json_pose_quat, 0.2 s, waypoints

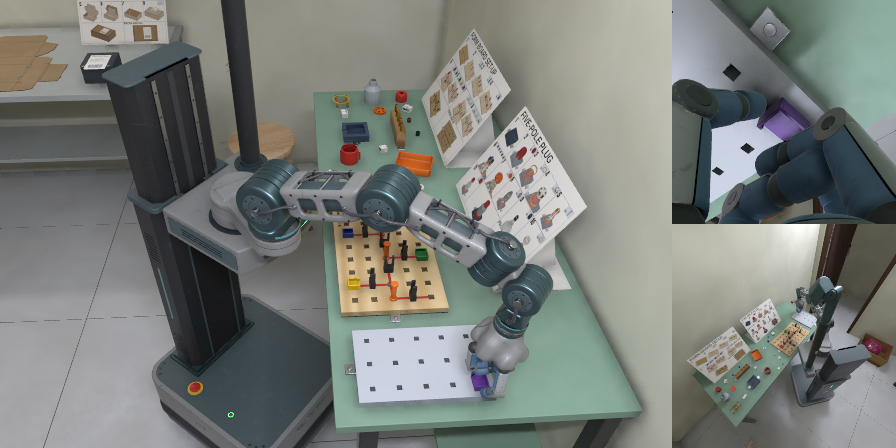R 710 0 43, -10 -8 -99, 64 -77 0, 46, tips 0 -33 158, -15 0 129, 0 32 157, 23 0 97. Base. Camera 862 -713 1042, -44 60 -66, 80 59 1
{"arm": {"position": [0.710, 0.000, 0.043], "rotation": [0.021, 0.938, 0.341, -0.060], "gripper": 0.046, "thumb": [0.000, -0.033, 0.158], "index": [-0.015, 0.000, 0.129], "middle": [0.000, 0.032, 0.157], "ring": [0.023, 0.000, 0.097]}, "base": [0.000, 0.000, 0.000]}

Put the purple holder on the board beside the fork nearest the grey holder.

{"arm": {"position": [0.710, 0.000, 0.038], "rotation": [0.021, 0.938, 0.341, -0.059], "index": [-0.017, 0.000, 0.127], "ring": [0.023, 0.000, 0.099]}}
